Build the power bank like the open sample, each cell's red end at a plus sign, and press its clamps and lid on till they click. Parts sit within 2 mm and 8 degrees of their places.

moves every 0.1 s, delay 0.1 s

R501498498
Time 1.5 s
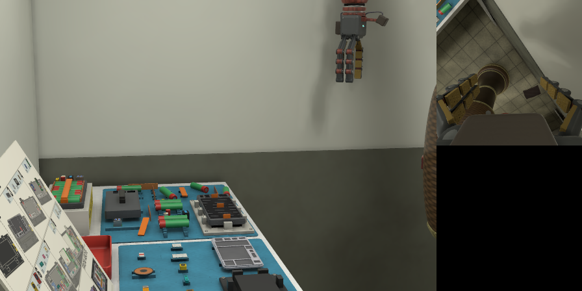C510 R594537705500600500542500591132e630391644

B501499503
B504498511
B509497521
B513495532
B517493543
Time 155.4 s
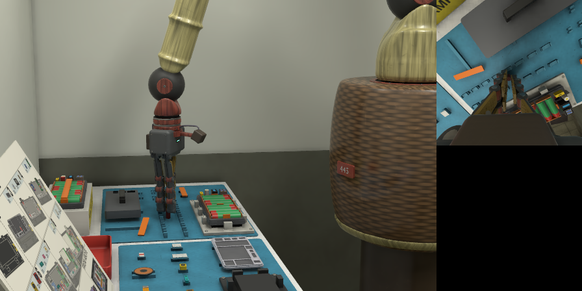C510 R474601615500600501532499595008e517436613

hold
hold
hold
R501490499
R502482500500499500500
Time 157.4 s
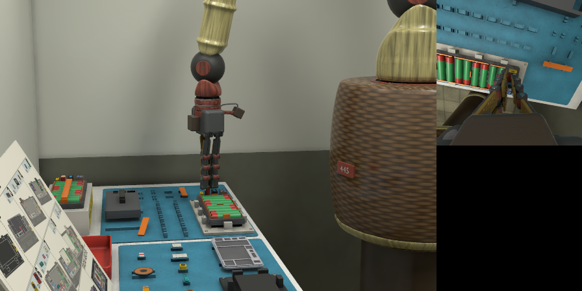C510 R496593638500600500457500590008e528424631

R501499499
hold
hold
R501500500
R501502500
R501503500
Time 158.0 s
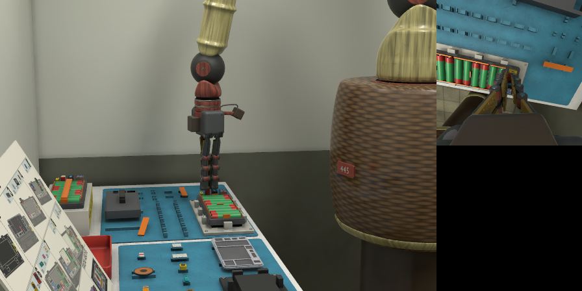C510 R496594638500600500457500590008e528425631

R501501500500499500500
R501500499
R501499499500500500500
hold
hold
R502498500500500500505
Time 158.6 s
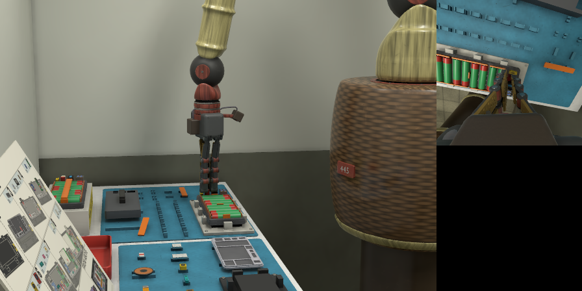C510 R496595638500600500457500590008e527426631

hold
hold
hold
hold
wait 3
R501494499
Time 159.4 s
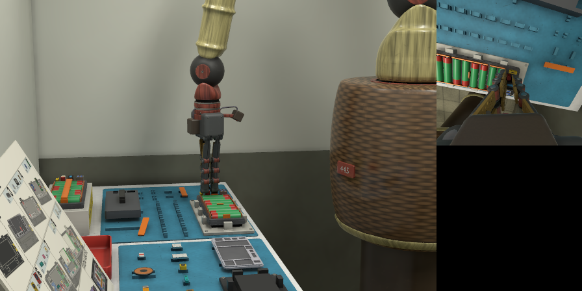C510 R496595638500600500457500590013e527426631

R500490500500499500506
R498488505500493500500
R495490512500485500500
R488493523500472500500
R483497532500460500500
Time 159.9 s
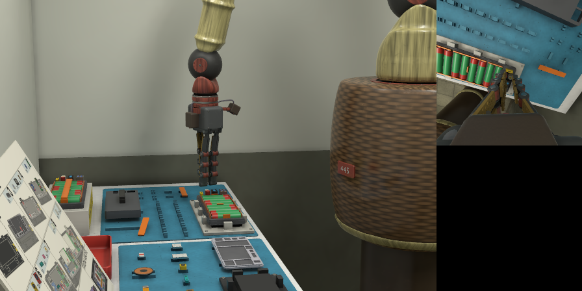C510 R494591641500600500444500583013e528424632

R480501538500452500500
R479505540500449500500
R479508539500449501500
R481509536501453501500
R487510526501465501500
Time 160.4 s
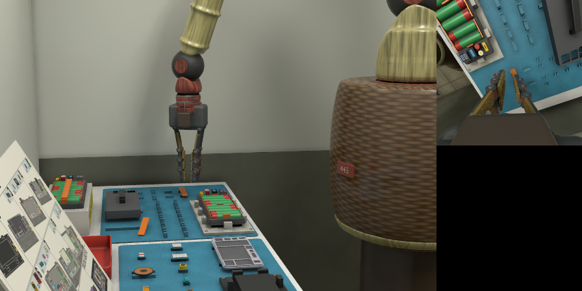C510 R482594661500600499401500510019e526430644

R492509516501477501500
R497507507501489501500
R500505502
R502503499
R502502499500500500500
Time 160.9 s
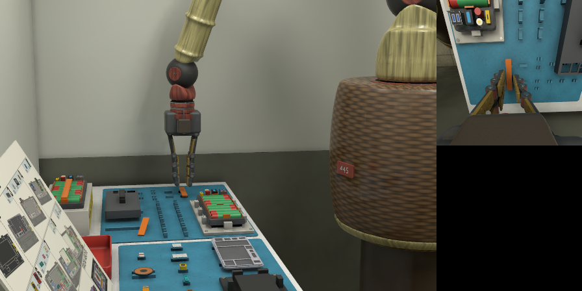C510 R479599668500600500402500482019e524437648

hold
hold
hold
R501502499
R501506499
R501507500
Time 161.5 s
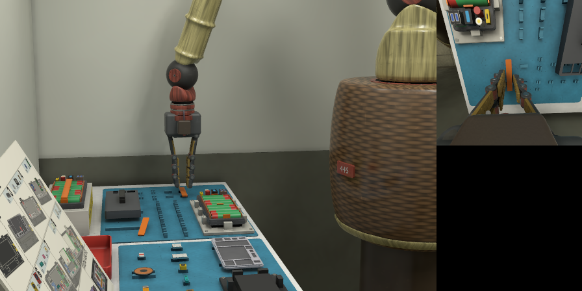C510 R479600668500600500402500482019e523438649

R501505500
R501503500
hold
R501499500
R501499500500500500489
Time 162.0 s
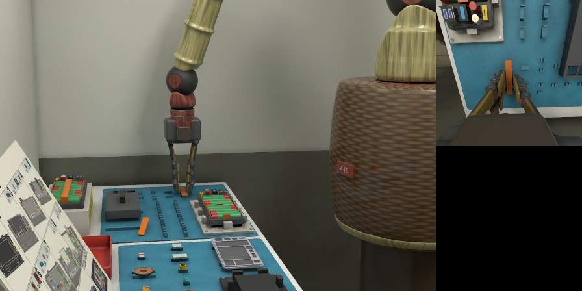C510 R479604668500600500402500482019e522441649

hold
R501498499
hold
hold
hold
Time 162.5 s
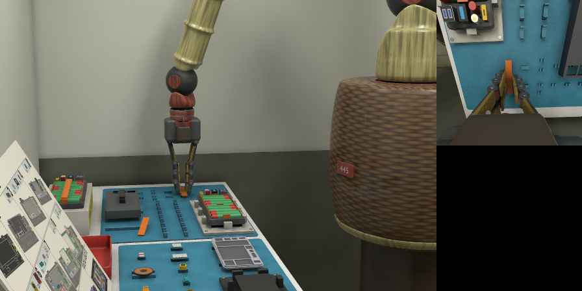C510 R479604668500600500402500482014e522441649

hold
R502498500501500500494
hold
hold
hold
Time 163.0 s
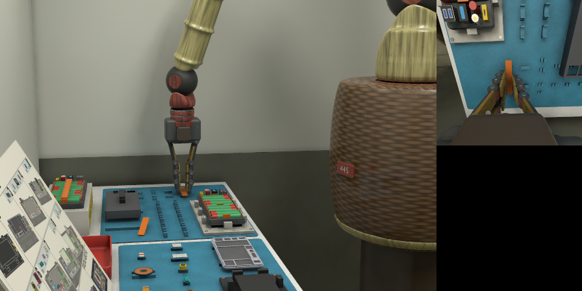C510 R479604668500600500402501482013e522441649

R501495499
R501489498
R505479492
R510471483
R519468467
R526470453
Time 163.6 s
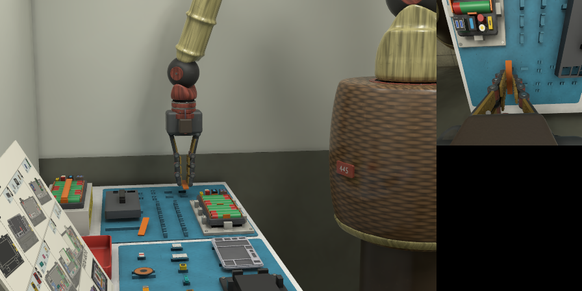C510 R480597665500600501402500482013e525434646

R531476444
R532483442
R532493443
R529501448
R522511461
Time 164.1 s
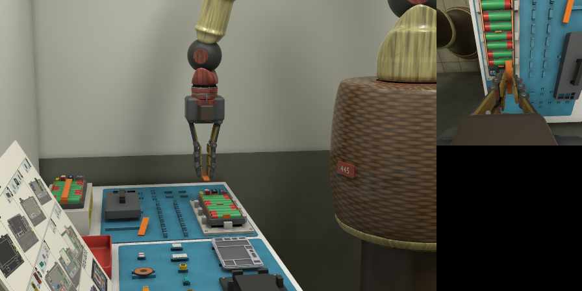C510 R496586637500600502402500482013e531419628

R515517475
R507515489
R503509497
R501504500
R502502499
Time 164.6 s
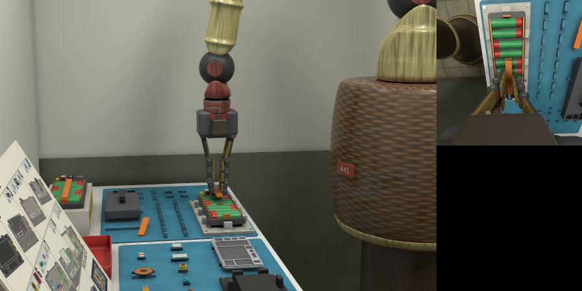C510 R502593626501600501402501482013e529423622

Re492501501
R501499499
hold
hold
R501501500
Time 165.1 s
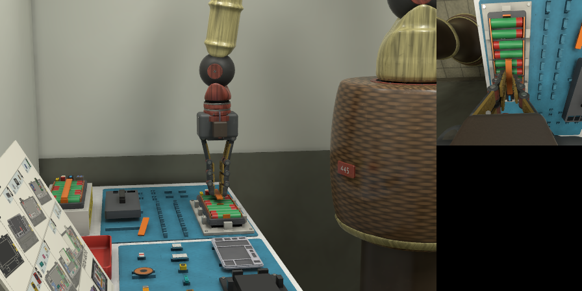C510 R502594625500600501402501482013e528424622

R501503500
R501503500
R501502500500501501500
hold
hold
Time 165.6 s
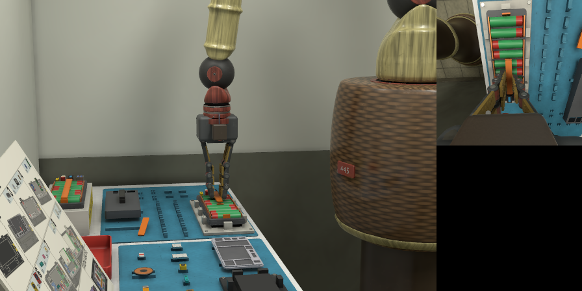C510 R502596626500600500402500482013e527425622

hold
R501498499
R501499499
R501501499
R501503500
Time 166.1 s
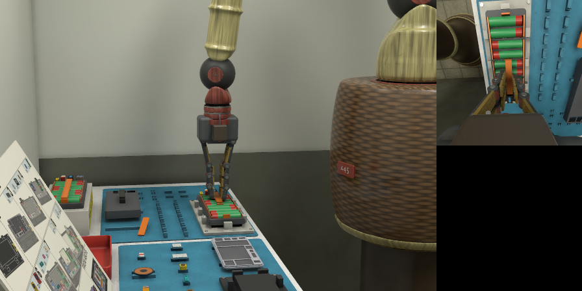C510 R502596626500600500402500483013e527425622

R501505500
R502507500500500500500
R502509500
R501510499
R501512499
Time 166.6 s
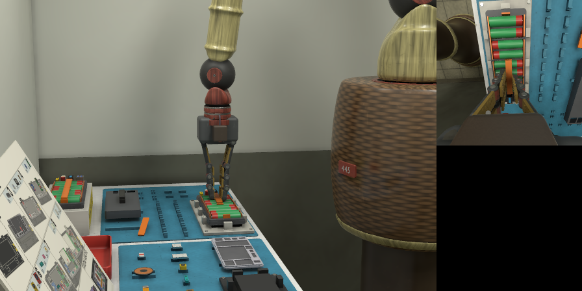C510 R502596626500600500402500483013e526426622

hold
R501509499
R501505500
R501502500
R501498500
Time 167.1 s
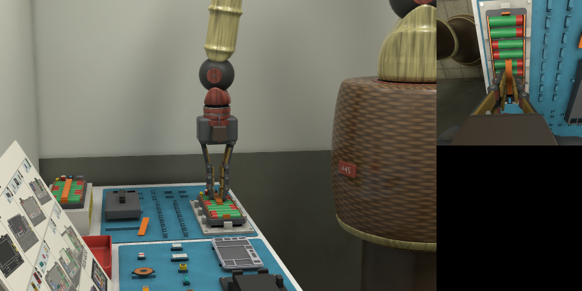C510 R502596626501600500402501482013e526426622

R501496499
R501495499
hold
R501495500
hold
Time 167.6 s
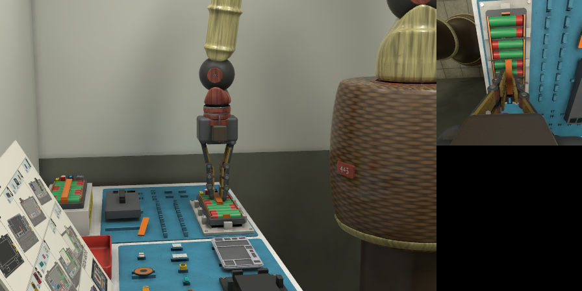C510 R502596625500600501402500482013e527425622

hold
hold
R501498499
R501499499500500500510
R501499500500500500506
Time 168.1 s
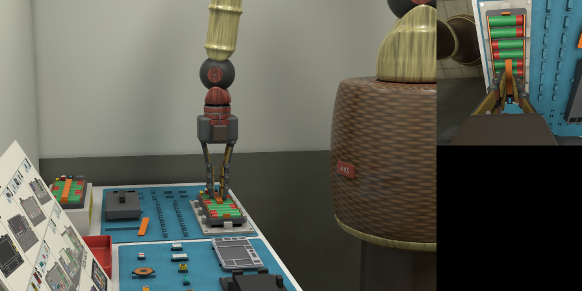C510 R502596626500600501402500482013e527425622

hold
hold
R502499499
hold
hold
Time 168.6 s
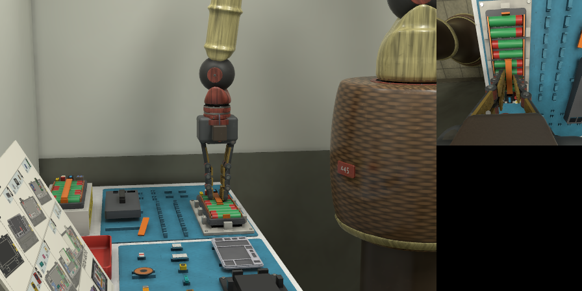C510 R502596626500600500402500483019e527425622

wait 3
R502493500
R501488499
R495487495
R489489489501501501500
R478492479502503501500
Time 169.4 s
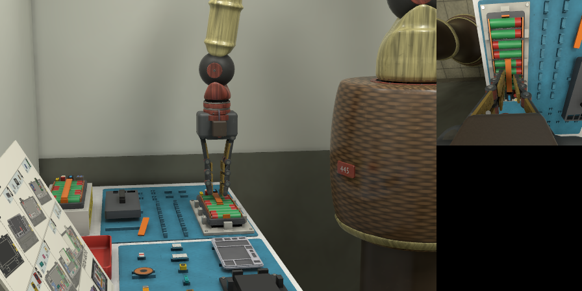C510 R501593625500600500402500483019e528423621

R468494471503505501500
R460497466504505501500
R458499464504505502500
R458502464504505502500
R459504464504506502500
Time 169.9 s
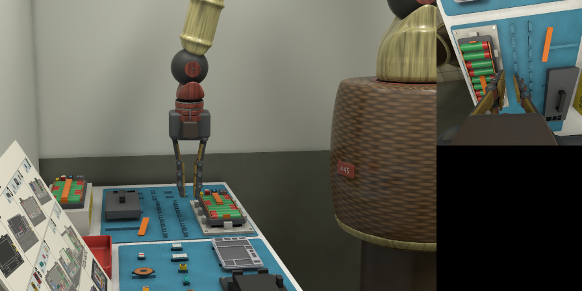C510 R484591610499600506401499490019e525425607

R461507466504506502500
R464509469503505502500
R474509476502503501500
R483508485501502501500
R494507494501501501500
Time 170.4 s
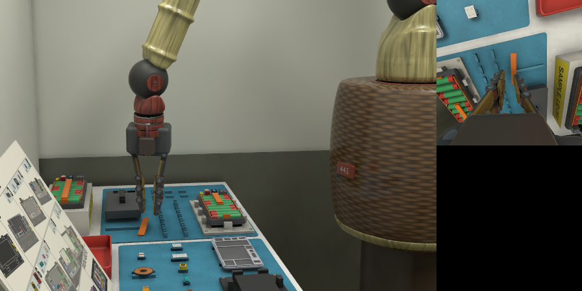C510 R465596593498599514400498499019e519437594

R499505499
R501503500
R501502500
hold
hold
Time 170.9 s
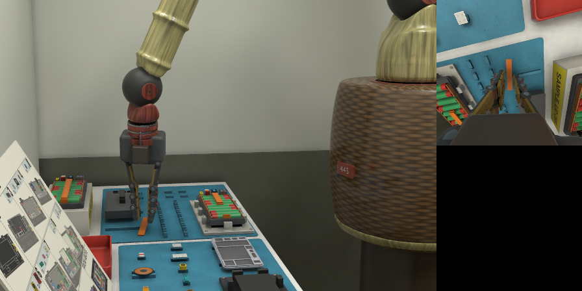C510 R463599591497599515400497500019e518440592

hold
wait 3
R501499501
hold
hold
hold
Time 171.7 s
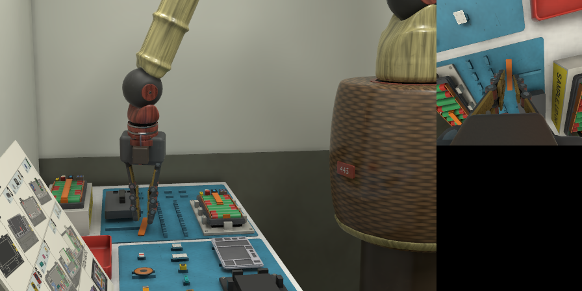C510 R463599591497599514400497500019e518440592

R501503501
R501508502
R501509502
R500506501
R501503501
R502501501
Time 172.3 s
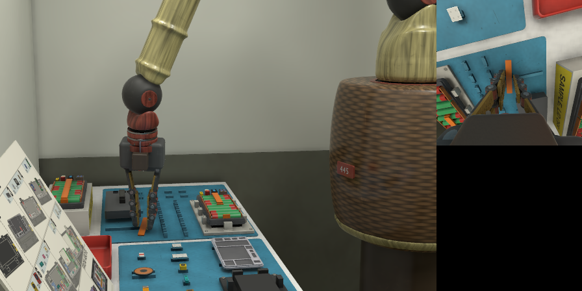C510 R462603592497599514400497500019e516444592

hold
R502499500500500500489
hold
hold
hold
hold
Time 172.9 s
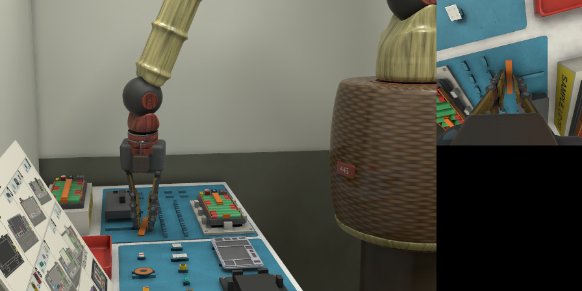C510 R463604592497599514400497500017e516444592

hold
hold
R501498500500500500494
hold
hold
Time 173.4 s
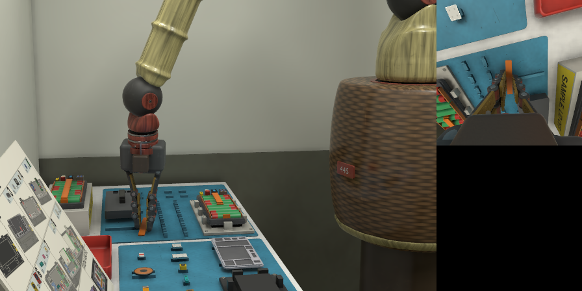C510 R463604592497599514400497500013e516444592

R501492500
R502485501
R508481502499499500500
R519483505498498500500
R535483509497496499500
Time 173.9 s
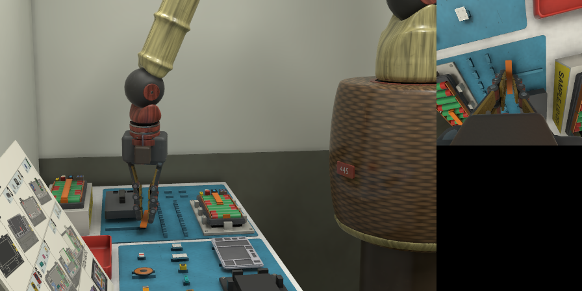C510 R464599593497599513400497499013e518440593

R548482512496494499500
R557483514495493499500
R561487516494493498500
R559491516495493497500
R553494515495494497500
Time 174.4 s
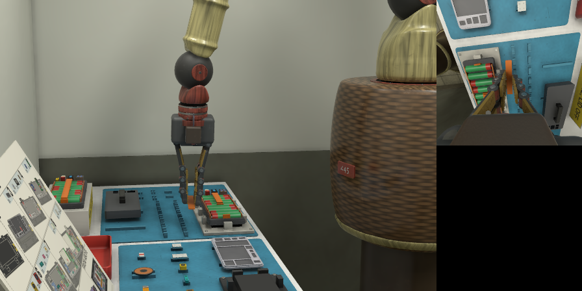C510 R491591600497600505401498488013e527425600

R540500510497495498500
R526504506498497498500
R513506503
R505505501
R501503500
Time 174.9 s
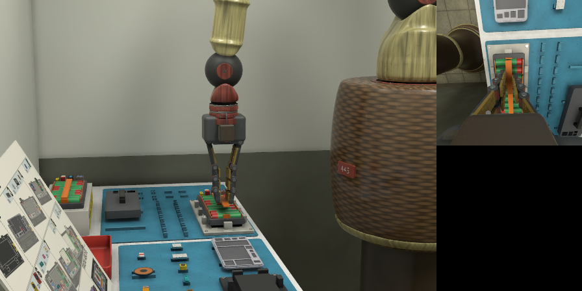C510 R506593604500600500402500482013e529421606

R501501500
R501500500
hold
hold
R501501499
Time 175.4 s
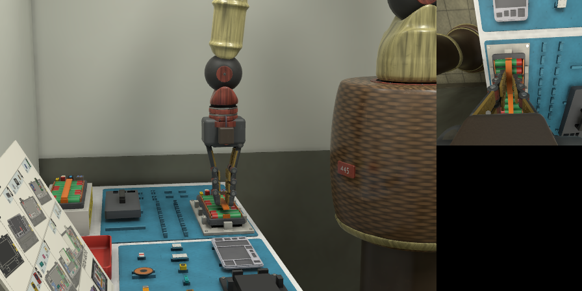C510 R506594604500600500402500482013e528423606

R501504499
R502504500
R501502500
R501500500
hold
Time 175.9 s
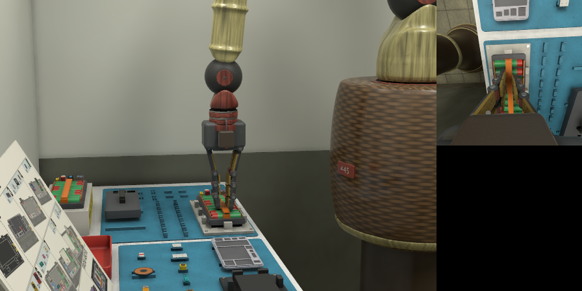C510 R506596604500600500402500482013e527424605

hold
R501501500
R501503500
R501505500
R501507500
R501509500
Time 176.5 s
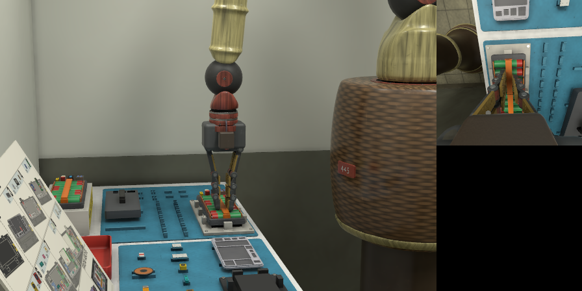C510 R506596604500600500402500482013e527425605

R501510500
R501512500
R501513500
R501510500
R501505500499500501500
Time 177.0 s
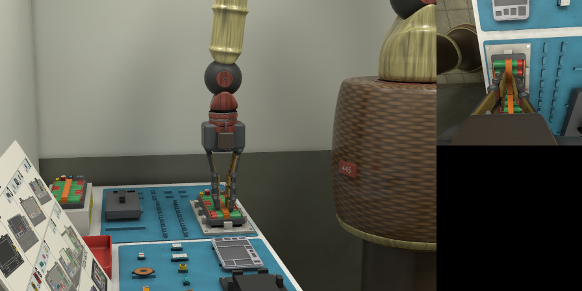C510 R506597604501600501402501482013e526426605

R502502500
R502499500
R501496500
R501495500
hold
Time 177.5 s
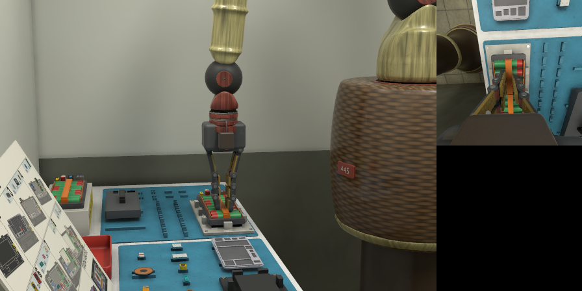C510 R506597604500600500402500482013e527425606

hold
R501496500
hold
hold
R501498500
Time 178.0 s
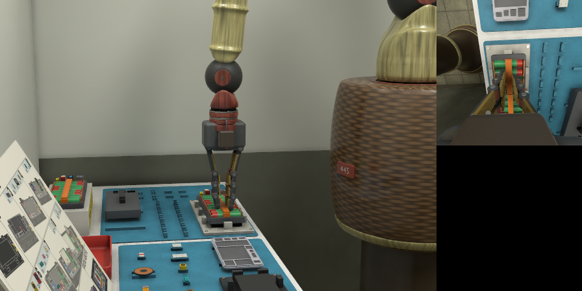C510 R506596604500600499402500482013e528424606

R501500500501500500510
R501500500501500500506
hold
hold
hold
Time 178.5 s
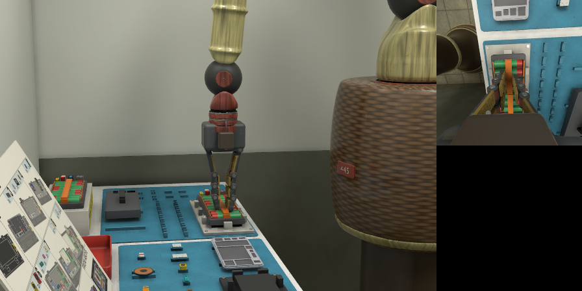C510 R506596604500600500402500482016e527425606

hold
hold
hold
R502493500
R500488501500500500507
R494486504
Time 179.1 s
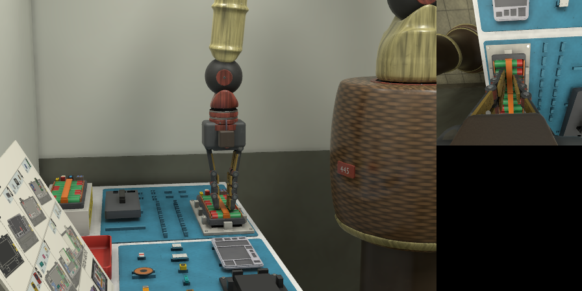C510 R506595604500600500402500482019e528424606

R486489508
R471490514499500500500
R458491521
R450491526499500500500
R448492528
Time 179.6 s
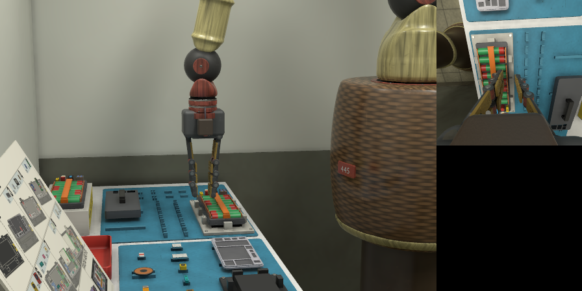C510 R492590611500600499402500482026e527422611

R447494528499500500500
R447495527
R447497526499500500500
R448498526
R450501525
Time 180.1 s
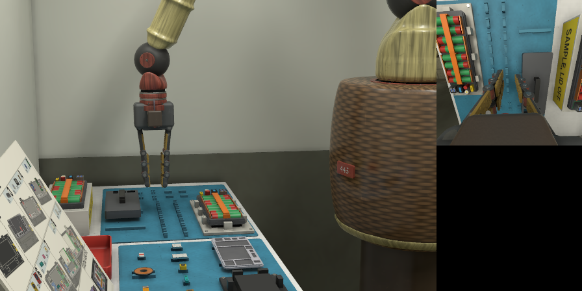C510 R463588625502600497402501482026e520430620

R454501524500500501500
R466503517
R479504511500500501500
R492505504
R499504501500500501500
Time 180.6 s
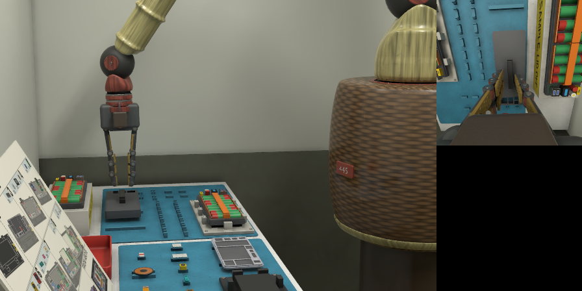C510 R444591635502600496402502482026e512442626

R502503499
hold
R501500499
hold
hold
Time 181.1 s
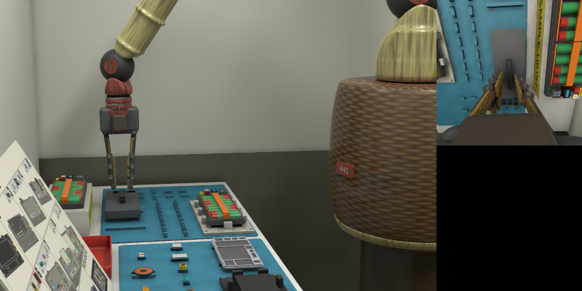C510 R444593634502600496402501482026e511444626

hold
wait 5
R501501499
R502505499
R502510498
R502511499
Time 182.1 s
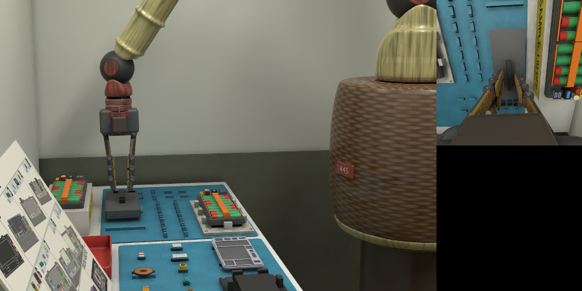C510 R444594634502600496402501482026e511445626

R502509499
R501506500
R501503499
R502501499
hold
